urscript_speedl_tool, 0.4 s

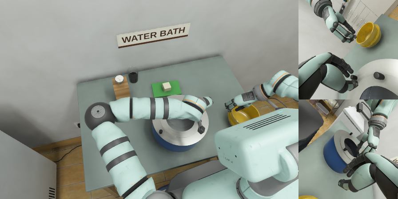R 358 702 382, -2 100 7, -100 -2 -3, 17, tips 13 25 105, 18 54 105, 3 54 105. L 220 705 389, -6 96 27, -82 11 -56, 17, tips 13 -25 104, 18 -54 105, 3 -55 105. Base. Camera 870, 1 85 52, 100 -1 0

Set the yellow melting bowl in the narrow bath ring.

speedl(in_tool([-0.049, -0.205, 0.018, -0.04, -0.27, -0.22]), a=5) # right
rq_move(201) # right
set_thumb([0.000, 0.000, 0.000]) # right
set_index([0.000, 0.000, 0.000]) # right
set_middle([0.000, 0.000, 0.000]) # right
speedl(in_tool([0.131, -0.180, 0.009, -0.05, -0.05, 0.23]), a=5) # left
rq_move(200) # left
set_thumb([0.000, 0.000, 0.000]) # left
set_index([0.000, 0.000, 0.000]) # left
set_middle([0.000, 0.000, 0.000]) # left
set_base([0.000, 0.000, 0.000])
